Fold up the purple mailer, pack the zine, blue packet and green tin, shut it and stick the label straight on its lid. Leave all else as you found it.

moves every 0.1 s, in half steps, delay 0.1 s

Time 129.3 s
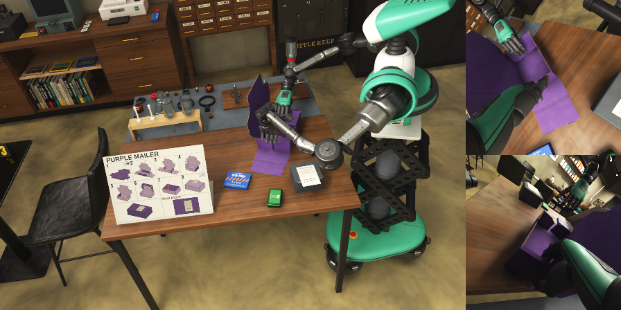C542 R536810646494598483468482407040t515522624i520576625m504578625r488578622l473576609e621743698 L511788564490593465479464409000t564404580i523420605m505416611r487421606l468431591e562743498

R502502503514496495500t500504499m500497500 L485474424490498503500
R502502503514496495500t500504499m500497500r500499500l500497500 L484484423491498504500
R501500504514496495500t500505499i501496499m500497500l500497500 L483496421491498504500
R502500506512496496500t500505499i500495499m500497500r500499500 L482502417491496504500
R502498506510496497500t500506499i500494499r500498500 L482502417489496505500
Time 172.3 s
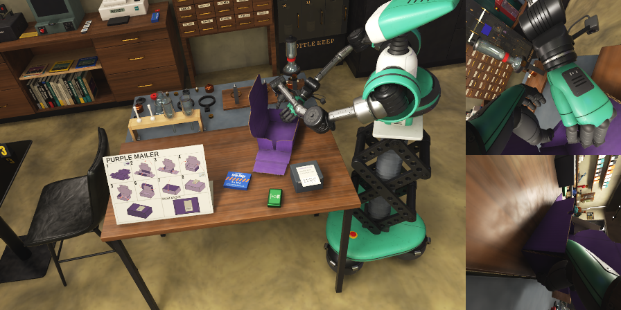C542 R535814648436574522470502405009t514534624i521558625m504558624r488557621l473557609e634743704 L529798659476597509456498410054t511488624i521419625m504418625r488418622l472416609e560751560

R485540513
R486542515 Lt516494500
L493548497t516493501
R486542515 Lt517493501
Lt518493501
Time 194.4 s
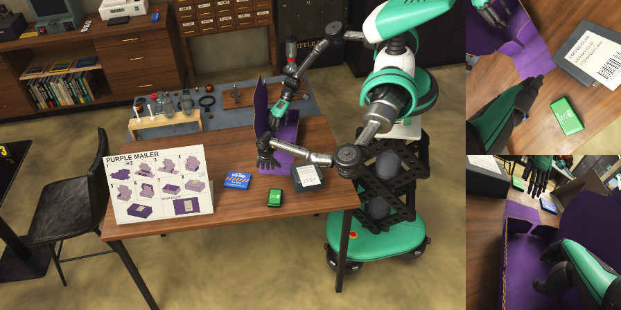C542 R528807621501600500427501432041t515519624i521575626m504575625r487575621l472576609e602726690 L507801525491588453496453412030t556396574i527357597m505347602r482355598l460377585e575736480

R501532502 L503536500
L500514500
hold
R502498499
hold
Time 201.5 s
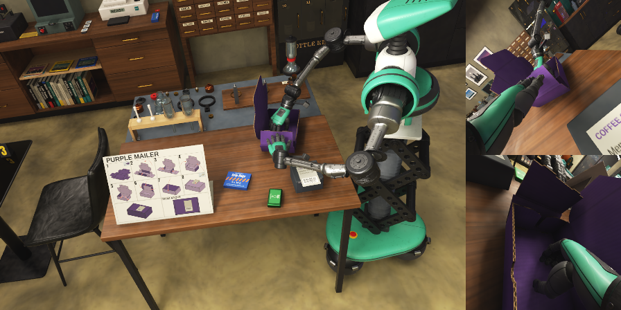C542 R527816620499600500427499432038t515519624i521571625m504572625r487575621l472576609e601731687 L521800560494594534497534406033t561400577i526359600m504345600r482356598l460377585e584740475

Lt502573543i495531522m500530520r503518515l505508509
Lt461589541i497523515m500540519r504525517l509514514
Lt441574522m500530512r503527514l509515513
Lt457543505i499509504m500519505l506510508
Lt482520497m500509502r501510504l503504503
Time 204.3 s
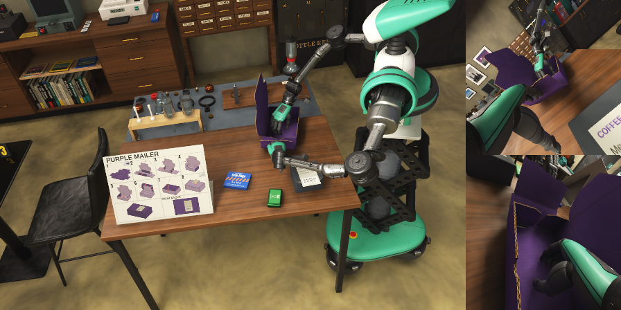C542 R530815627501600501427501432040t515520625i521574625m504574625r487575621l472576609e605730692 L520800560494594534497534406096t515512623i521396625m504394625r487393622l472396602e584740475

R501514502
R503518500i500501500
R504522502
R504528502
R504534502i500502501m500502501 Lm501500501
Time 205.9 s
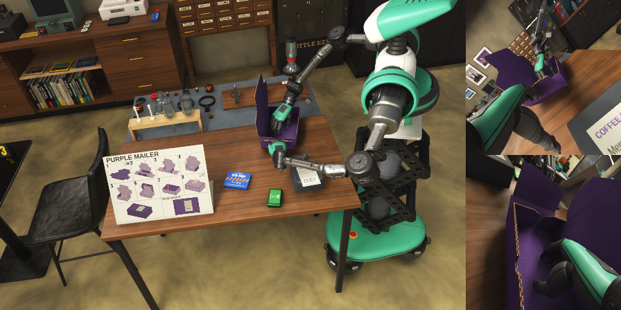C542 R530815627496600496427494432045t515519624i521580626m504577626r487575621l472576609e607732692 L521800560494594534497534406096t515512623i521396625m504393625r487393622l472396602e584740475

R508536504490500510500i500495500 Lm499500500
R507536503491500509500i500495499
hold
Rt501502502
Rt501501502
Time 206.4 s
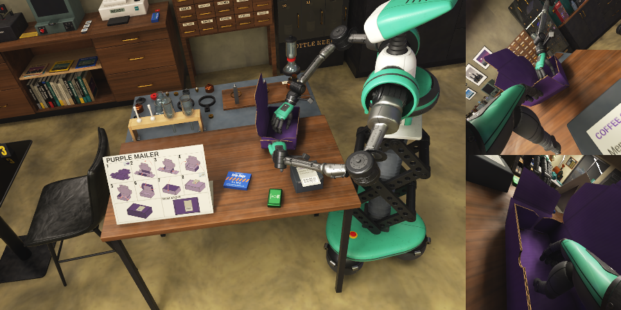C542 R530815627490599491427487432039t515521624i521574625m504575626r487575621l472576609e610733695 L521800560494594534497534406096t515512623i521396625m504394625r487393622l472396602e584740475

hold
L497500512500500497500t500496501i500505501m500505500r500505500l500503502
L500494534503500493500t500490501i500511500m501511500r500511500l501507504
Rt502500501 L504490554506500491500t500488501i500510500m501512500r500512500l501508504
L504488561506502491500t500487500i500507499m500512500r500512500
L503490562504504492500t500488500i500507499m500512500r500512500l500505502
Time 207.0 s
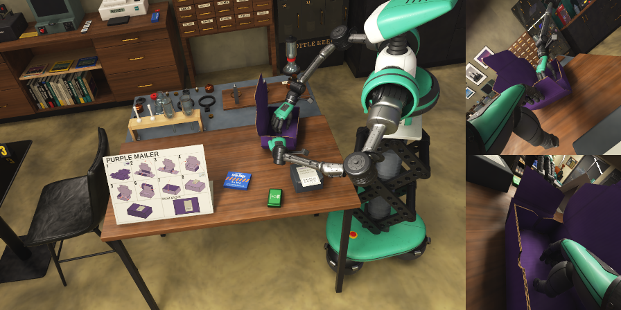C542 R530815627491599492427487432039t515520624i521574625m504575626r487575621l472576609e610733695 L522798567498593536499536407079t515501624i521408626m504406625r487405622l472403606e583742477

Rt502500502 L502496565504506495500t500497500i500502500m500501500r500507500l500508503
L502502560506508498500t500487500i500509500m500503500r500505500l500509503
Rt501499501 L499504550509510499500t501475497i500515499m500506499
L496502540512510499500t502467495i500519499m500510499
L495500533514508499500t500507500i500497500m500501500
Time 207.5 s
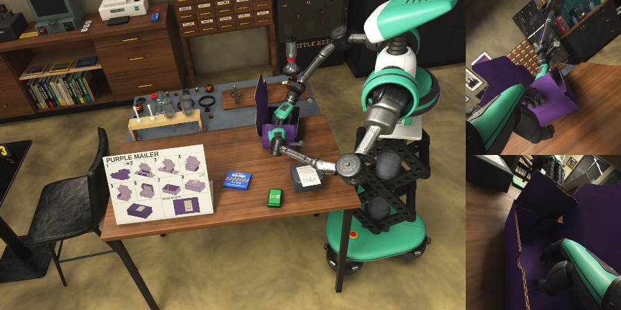C542 R530815627491599492427487432039t515520625i521574625m504575626r487575621l472576609e610733695 L524797582504591542493542409042t516477623i521423625m504418625r487415622l472413609e578750485

L495500531516508498500t499519502m500496501
L496500532515510497500m500494501
L498504536513508498500e490520527
Rt502499501 L498508536512504499500i500496500
L501510536509500499500
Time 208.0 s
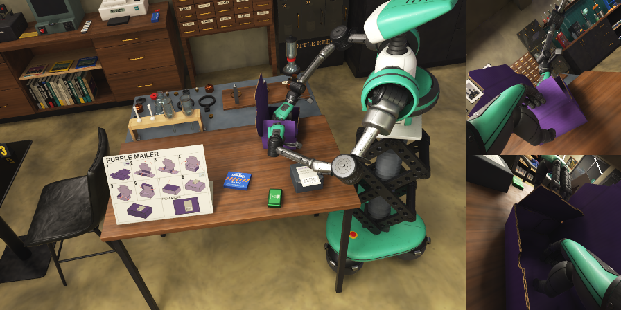C542 R530815627491599492427487432040t515520624i521574625m504575626r487575621l472576609e610733695 L525796591508584553487554417057t515490624i521419625m504416625r487415622l472414609e576757492

Rt502499501 L500512534i500495500
L502516533
L500520527497500500500i500497500
L501522522494500499500i500501500
Rt502498501 L499524516490500500500
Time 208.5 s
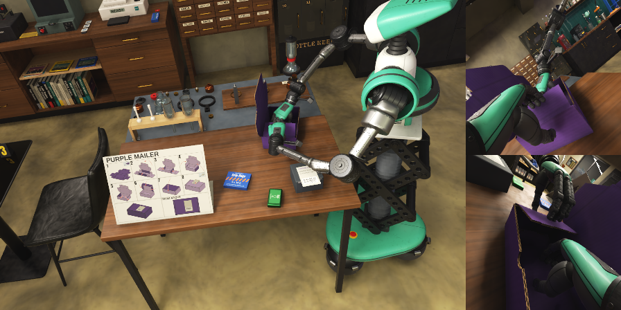C542 R530815627490599492427487432040t515520624i521574625m504575626r487575621l472576609e610733695 L526799598508583555487556418060t515490624i521414625m504417625r487415622l472414609e575760497

L497522510i500502500
L495516506496500501500
L494508502
hold
Lm500501501
Lt500499500i500501500m500500501r500501500
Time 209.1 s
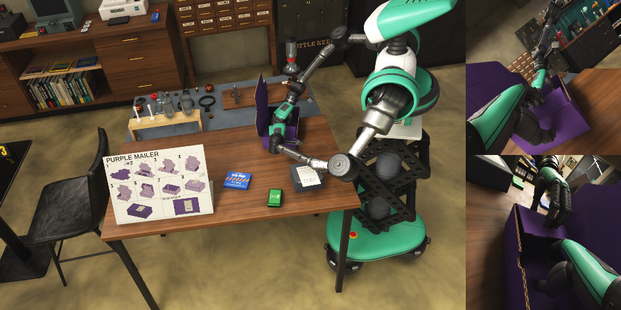C542 R530815627490599491427487432040t515520624i521574625m504575626r487575621l472576609e610733695 L526802600508585552487552416060t515490624i521416625m504415625r487415622l472414609e575761498

L492512506493500500500t500495500i500505500m499500500r500505500l500504500
L488526511483500500500i500505500m500500499
L488530511477500502500t500495500i501500500r500505500l500504500
Rt502497501 L490528507475500503500t500501500i500499500r500505500l500504500
L492522503478500504500t500494499i500504500m500502500r500502500
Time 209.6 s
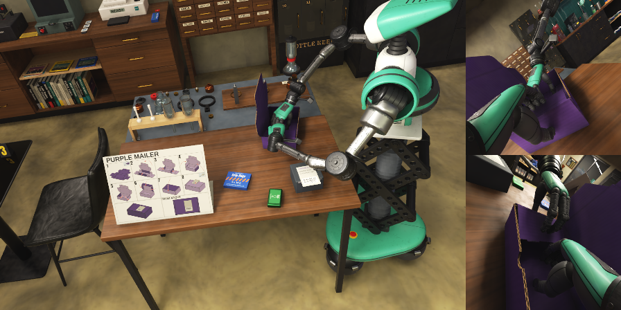C542 R530815627490599491427487432040t515520624i521574625m504575626r487575621l472576609e610733695 L525806600507590543487544411054t515486624i521419625m504415625r487420622l472418609e572760500

L491520501482500503500
L491520501484500502500t500494500m500502500
L490520500484500502500t500495500i499505500m500503500r500501500l500502500
L490520500486502501500r500502500
L490518500486504501500t500496500i500505500m500503500l500503500e484488512
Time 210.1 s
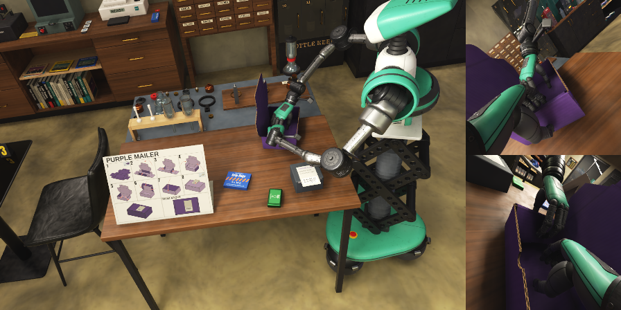C542 R530815627490599491427487432040t515520624i521574625m504575626r487575621l472576609e610733695 L524810600504596528485528405046t515481624i521422625m504418625r488422622l472421609e568758502

L492516499484504502500i500505500m500503500r500502500l500503500
L490514497485504503500t500496500i500506500m500503500
L492512499487504502500t500494499i500506499m500503500l500503500
Rt501497501 L492510499486502501500t500493499i500506499m500504500r500501500l500503500
L493508497484502502500t500492499i500507499m500504500l500503500
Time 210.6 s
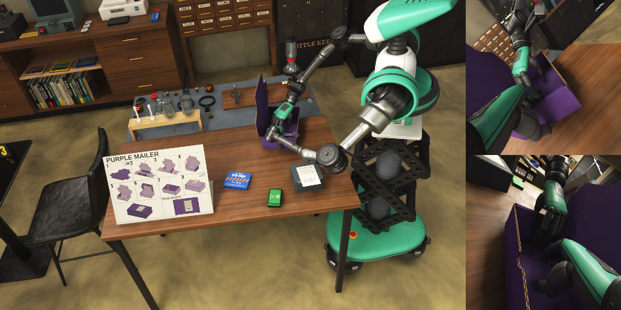C542 R530815627490599491427487432040t515520624i521574625m504575626r487575621l472576609e610733695 L523813599503599515482516403036t516475624i521427625m504422625r488424622l472426609e565755505

L495506496485504503500t500493498i499507499m500504499r500502500l500502500
L495504496487504502500t500493498i499508499m500504499l500503500
L495502496490504503500t500493498i500508499m500504500r500502500
L494502495491502501500t500493498i500510498m500503500r500502500
R506538501t501496501 L495504496493502500500t500492498i500512498m500503500r500502500l500502500
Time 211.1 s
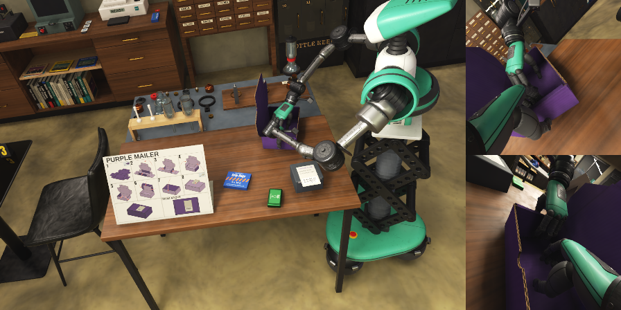C542 R530815627490599491427487432040t515520624i521574625m504575626r487575621l472576609e610733695 L522814598501600504479504402025t516468622i521429625m504428624r488426622l472430609e562753508

L495504496t500491498i499513497m500504499r500502500
Lt501490497i499514497m500505499r500502500
Lt501488497i500514497r500502500l501502500
Lt501488496i500515496r500503499
Lt501487495m500505498
Lt501486495i499516496r500502500
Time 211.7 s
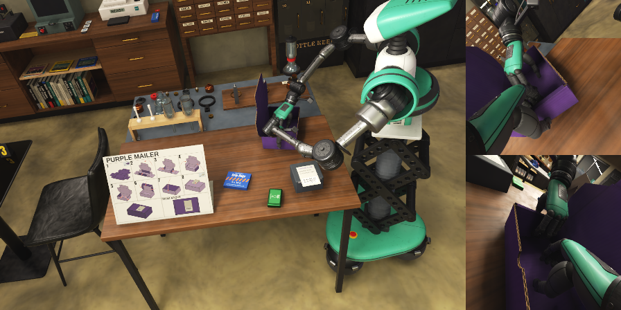C542 R530815627490599491427487432040t515520624i521574625m504575626r487575621l472576609e610733695 L522813597500600501478501402022t516467623i521430625m504430625r488430621l473433609e562753508

L494504495t501485495i499517496m500506498
L494504492t501484494r500502500
Rt501496502 L493502490t501483494i500518495r500503499
L493502490t501482493
L492502489i500520494m501507498
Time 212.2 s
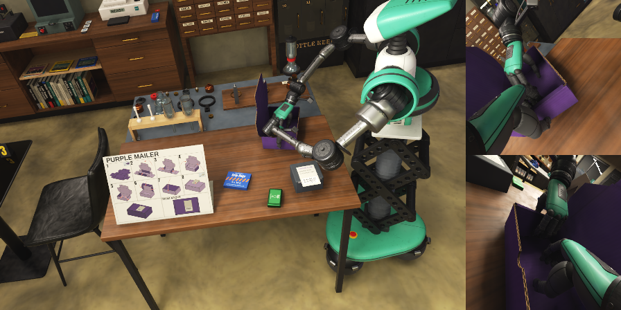C542 R530815627490599491427487432040t515520624i521574625m504575626r487575621l472576609e610733695 L522813597501600501478501402021t516466622i521430626m504430625r487431621l473434609e562753508

Rt500496501 Lt502482493r500503499
L493500487t502482493i499521494m500508498
Lt501481492i499522493m500509497r500503500l500501500
Rt500496501 L493498490t501483493m500509497r500503500l500502500
L493498490i499520494l500503500
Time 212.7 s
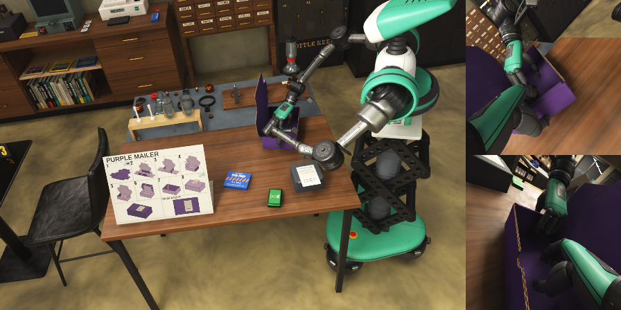C542 R530815627490599491427487432040t515520624i521574625m504575626r487575621l472576609e610733695 L522813596501600501478501402012t516460621i521434625m504433624r487433621l473434609e562753507

L494496492t501486495i499518494m500506499r500502500l500503500
Li499518494m500506499r500502500l500503500
Rt500496501 Li499520493m500507498
Lt502486494i499521492m500508497r500502500l500503500
Lr500502500
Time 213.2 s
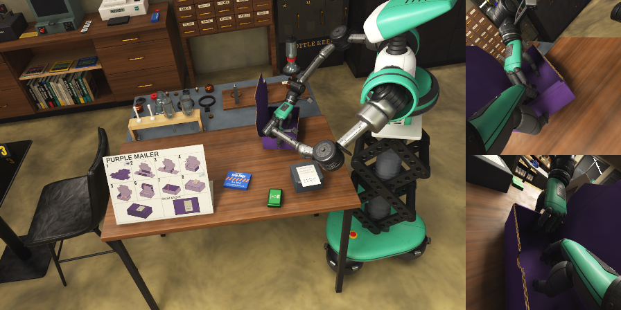C542 R530815627490599491427487433040t516520624i521574625m504575626r487575621l472576609e610733695 L522813595500600500478500402004t516457621i522438625m504437624r487436621l473438610e562752506

Lr500502500
Rt499495501 Lr500503499l500503499
Ll500502499
Lt501484493
Rt498494501 L495498496500500500500
L496498498503500510500t501487495i497518493m501506498l501501500
L498500497505500524500t500489495m501505498r500501500
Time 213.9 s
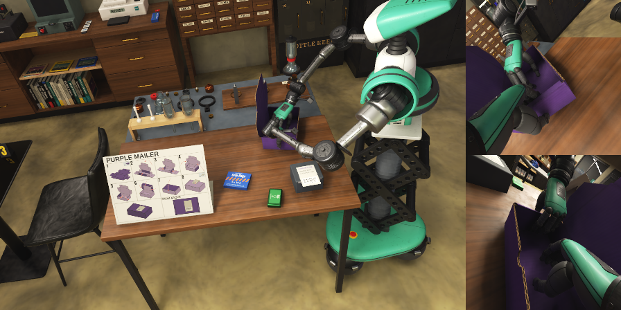C542 R530815627490599491427487433039t516521624i521574625m504575626r487575621l472576609e610733695 L522813595500600500478500402004t516457622i523439625m504438624r487438621l472440609e562752506

L500500497507498534500t500489496i498516494
Rt498493501 L500502497507498537500t501490496
R505538504 L498502497507500537500l500501500
R505540504 L498504497507500537500i500515494m500504498
L499504498508500536500t501490496
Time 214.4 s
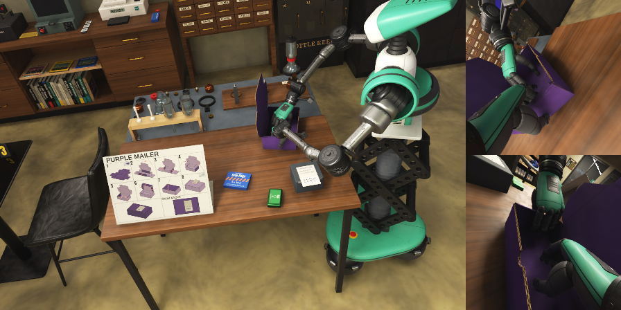C542 R530815627490599491427487433038t515521624i521574625m504575626r487575621l472576609e610733695 L522813595473596505478499402005t515459622i520439625m505439624r487439621l473440609e567752498

Rt498492502 L499506498508500536500
L499506498507500537500
L499508498508500539500t501490496i499513495m500502499r500501500
L499508498507500537500
Rt498491501 L497508500507500534500
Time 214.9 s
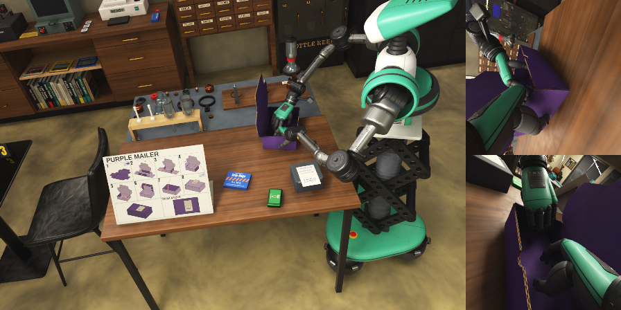C542 R530815627490599491427487433038t515521624i521574625m504575626r487575621l472576609e610733695 L522814595444582511479498402005t515459622i521440624m505439623r487439621l473440609e573753492

L494508499505500524500
hold
hold
R505540504 Lt499489496i500512496m500502499r500501500l500501500
L494512499t499490497i500511497m500502500
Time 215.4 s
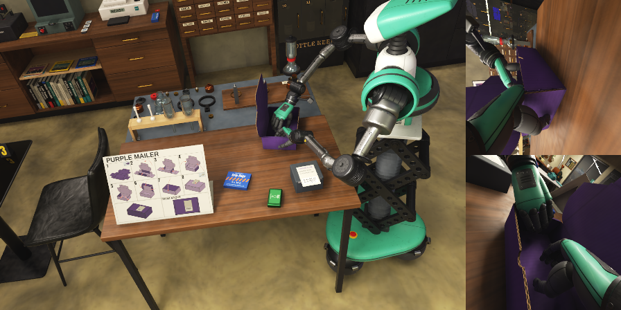C542 R530815627490599491427487433039t515521624i521574625m504575626r487575621l472576609e610733695 L522813595432573513479498402005t517460622i520441624m505440623r487439621l473440609e578757490

L494518499t499491497
Rt497491502 L495524496l500501500
L495528496
L495532496t501487495i500509497
Rt498490501 L495536496499500506500l500501499
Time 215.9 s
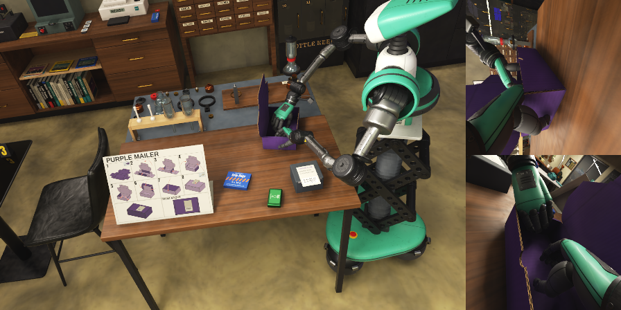C542 R530815627490599491427486433039t515521624i521574625m504575626r487575621l472576609e610733695 L522814595433573513479498402005t515461623i521442625m504440623r487440621l473441609e578757491

L495536496
L495536496
Rt499490501 Li499508497m500501500
L494536495l500500501
Lt502487496i500508498
hold
Rt500489502 Ll500502499
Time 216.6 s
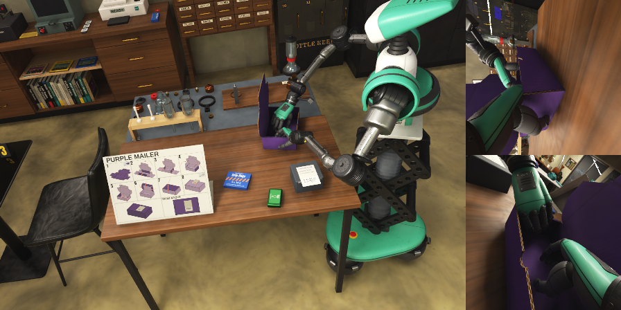C542 R530815626490599491427486433039t514521624i521574625m504575626r487575621l472576609e610734695 L523814595433573513480499402005t514461623i521442625m504440624r487440621l472441610e578757491

L492536496
hold
Rt500489501 L494526495
L494512495
L490504497497500500500
L489502498496500484500
L487500499496502474500
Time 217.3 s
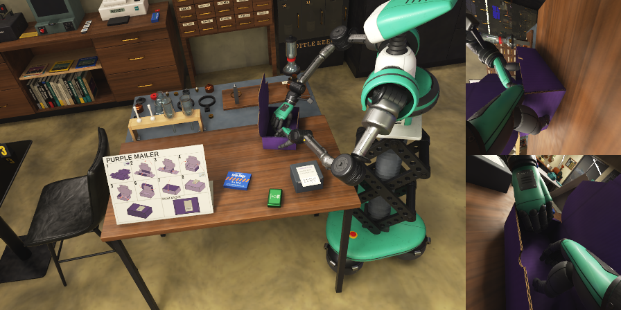C542 R530815627490599491427487433039t516520624i521574625m504575626r487575621l472576609e610733695 L523814595436576511480497402005t514460623i521441626m504440624r487440621l473442609e577756491

L486498501494500467500
L486498501493500466500
L486498501494500465500
Rt498489501 L486498501493500463500i499512495m500504499r501501500l500501500
L486496501493498463500
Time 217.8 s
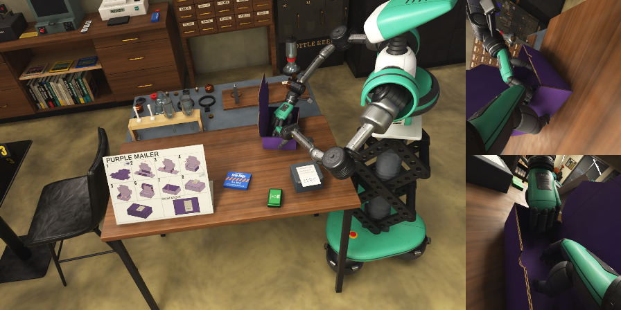C542 R530815627490599491427487433039t516520624i521574625m504575626r487575621l472576609e610733695 L522813595460592507479498402005t516460623i522440626m504440624r487440621l473441609e569751495

L488498501496498474500
hold
Rt498490502 L493500500499500496500
Lt499488495i499512496m500503499
hold
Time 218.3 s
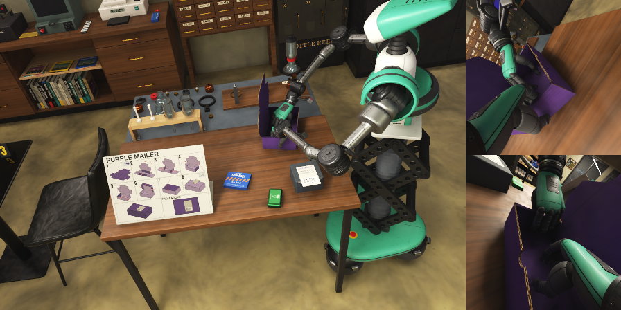C542 R530815627490599491427487433040t516520624i521574625m504575626r487575621l472576609e610733695 L522813595474597504478498402005t516460623i521440626m504440624r488440621l473441609e566750499

Rt498490502
R506522505
R506496505t497490501
R508464504
R510432500t499493500 L497498500
R515410497t501505499e520456525 L503498500
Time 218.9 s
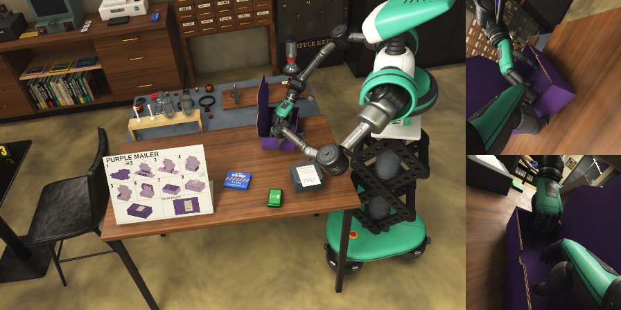C542 R531810627491599491427487433048t513511625i521574625m504575626r487575621l472576609e612732697 L520813595475597504479498402005t515461623i521441626m504441624r488440621l473441609e565750499

R519406496t502508499e522452524
R521404502499502498500e527454525 L502500496
R519404513500508497500e532456524 L503502490
R518408529503516493500e534456523 L503502480t498487495i499510496
R518414546503526488500e538456522 L505500472
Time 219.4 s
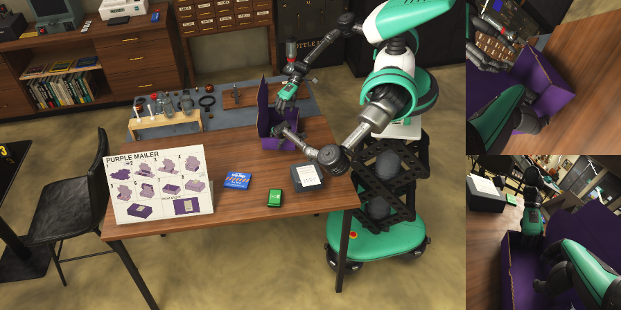C542 R536785629490599491425487435041t515519624i521574625m504575626r487575621l472576609e619721703 L521813594475597504479499402005t515461623i521441626m504441624r488440621l472442609e566750498

R522434565506538484500 L505500462
R525458583508546480500 L505500459
R527480596508552477500 L505502459
R528494601508554477500 L506502461
R528500601508554477500e538488512 L505500469
